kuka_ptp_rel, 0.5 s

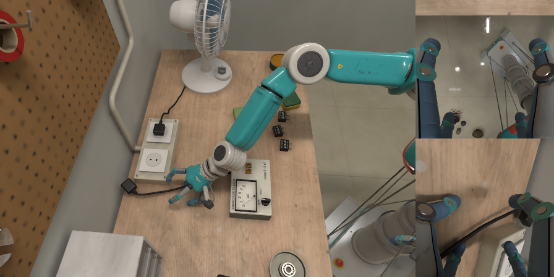R joints 87 67 -122 70 -122 27 -48, 637 -565 38, 62 -33 -71, 10 -87 49, 79, tips 0 -46 123, 46 0 123, 0 46 123, -47 0 123. L joints 110 20 -72 74 -72 96 -11, 416 -49 258, 0 0 -100, 0 -100 0, 126, tips 0 73 123, 73 0 123, 0 -73 123, -73 0 123. Torso joints 465. Camera 753 -241 814, -32 -45 -83, -77 64 -4

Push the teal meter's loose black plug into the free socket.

R: PTP_REL {A1 1.35, A2 -5.19, A3 -1.38, A4 -2.33, A5 2.03, A6 -2.62, A7 -2.11}
R: GRIP(79.6)
L: PTP_REL {A1 -0.08, A2 0.02, A3 -0.03, A4 0.06, A5 -0.04, A6 -0.06, A7 0.01}
